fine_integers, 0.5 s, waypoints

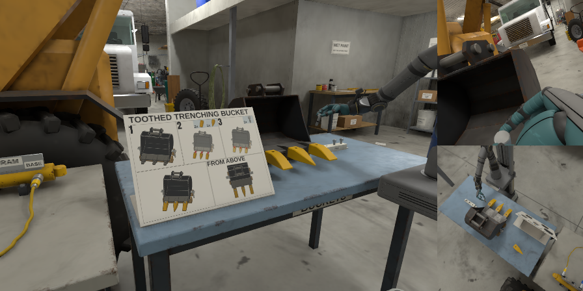R 467 171 208, 12 92 -37, 99 -13 -1, 6, tips 13 25 104, 15 49 105, 5 38 53. Base. Camera -302 1037 378, 86 -43 -27, -45 -89 0
46657,17120,20808,-15955,-13876,-10754,591,1330,2497,10387,1460,4918,10514,525,3778,5312,0,0,0

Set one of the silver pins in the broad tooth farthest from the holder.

45228,33373,18278,-22326,-10067,-12217,0,1650,4091,9884,1609,3504,9940,523,3727,5375,7,-12,0
